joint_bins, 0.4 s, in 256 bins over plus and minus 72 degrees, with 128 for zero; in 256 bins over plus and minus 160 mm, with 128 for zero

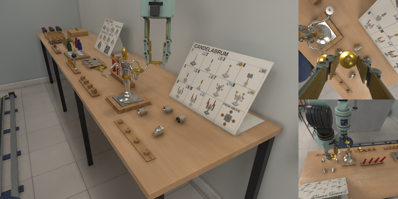R joints 11 48 87 -1 47 -55, 879 -165 251, -4 -1 -100, 71 -71 -2, 54. Torso joints 220. Base. Camera 412 -921 507, 44 78 -45, 87 -50 -2

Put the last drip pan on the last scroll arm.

116 130 121 128 134 140 63 128 128 128 128
